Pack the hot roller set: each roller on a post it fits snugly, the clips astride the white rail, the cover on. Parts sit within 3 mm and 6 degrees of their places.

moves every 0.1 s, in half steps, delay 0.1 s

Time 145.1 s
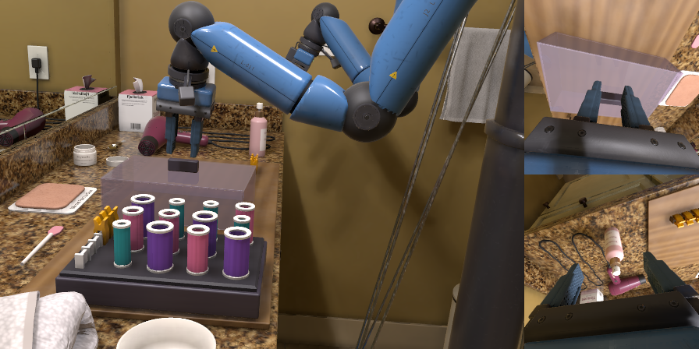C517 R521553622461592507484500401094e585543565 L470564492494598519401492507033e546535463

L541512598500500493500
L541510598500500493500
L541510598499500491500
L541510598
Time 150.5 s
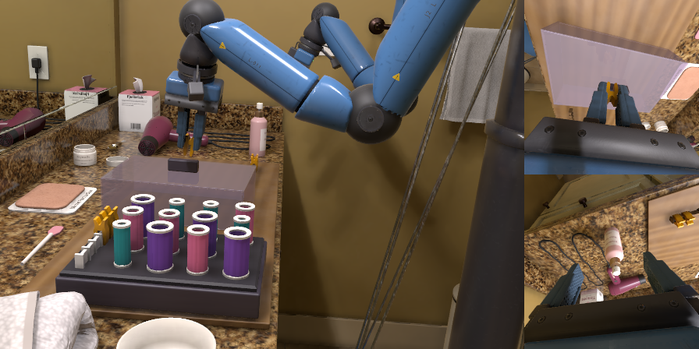C517 R521553622461592506484500401094e585543565 L468560485489597520401487507018e546536460

L460490401496500505500
L460488401495498503500
L460488401495498503500
L460490401495500503500
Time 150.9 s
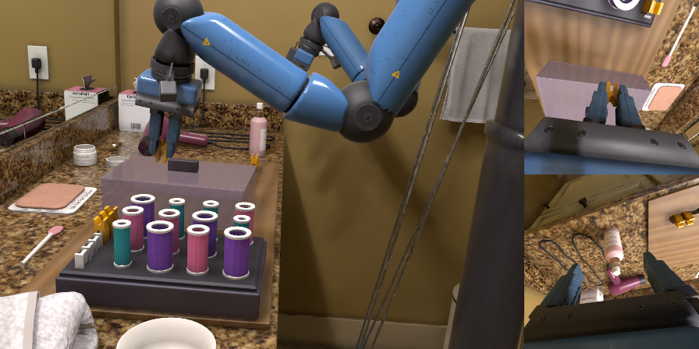C517 R521553622461592506484500401094e585543565 L459558463486597518401484506018e540533454

L462492400496500501500
L462492400496500498500
L463498401497500495500
L464510403498500494500
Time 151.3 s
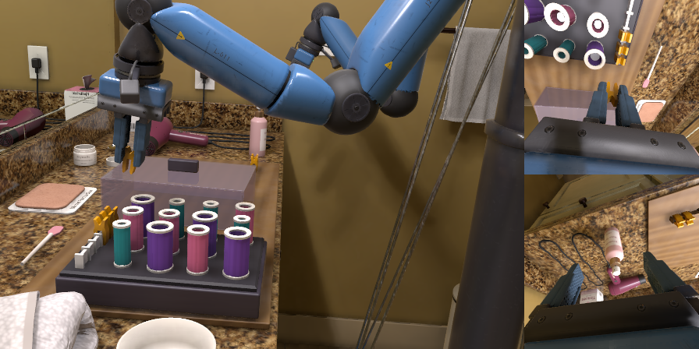C517 R521553622461592506484500401094e585543565 L451557441487598516401486507018e531528445

L467530411498500494500
L473552426500500493500
L483560451502500489500
L495552479503500483500
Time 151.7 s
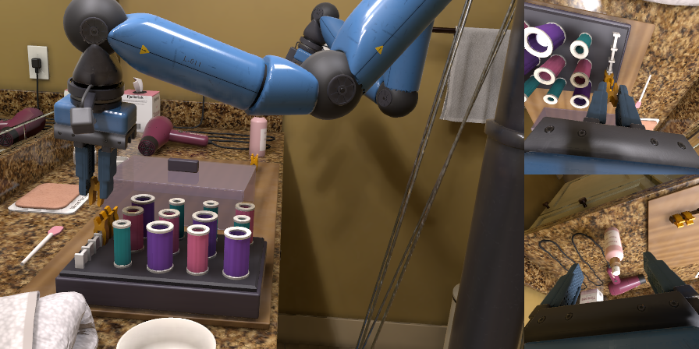C517 R521553622461592506484500401094e585543565 L445567425494598517401493507018e524521437

L502534496501500484500
L504514502
hold
hold
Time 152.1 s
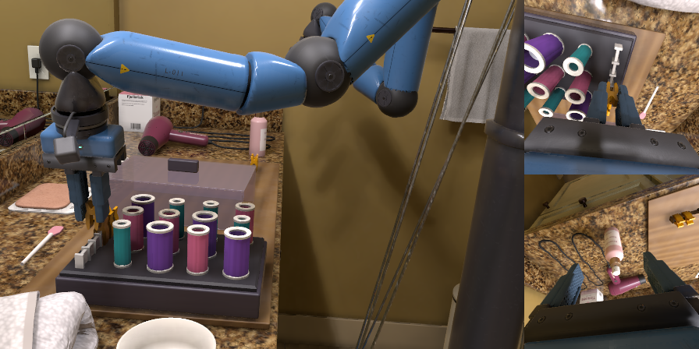C517 R521553622461592506484500401094e585543565 L445571424501599517400500507018e521518437

hold
hold
L500510500
L500520500
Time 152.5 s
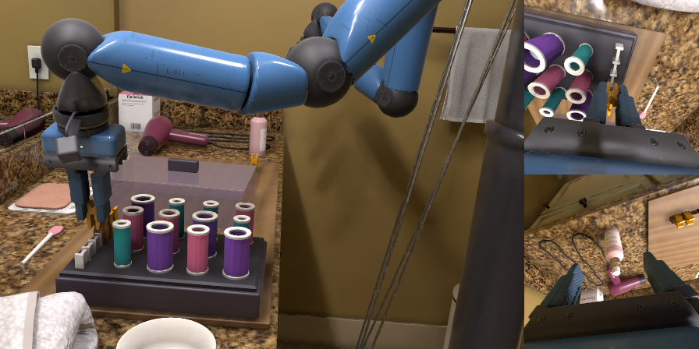C517 R521553622461592506484500401094e585543565 L445572424501598517400500507018e521518437

L500522500500498500500
L500518500
L500518500
L500518500
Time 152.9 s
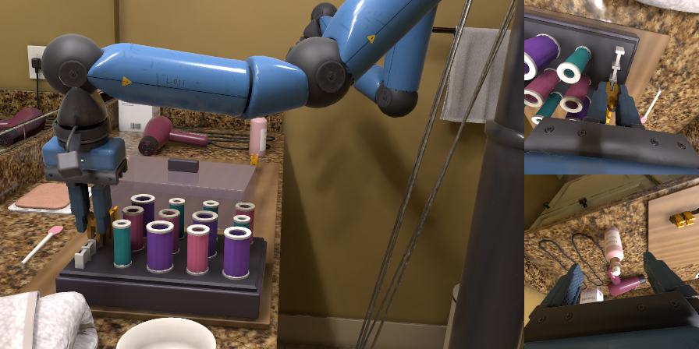C517 R521553622461592506484500401094e585543565 L445577424501598517400500506018e521518437

L500518500
L500516500500500500510
L500508500500500500507
hold
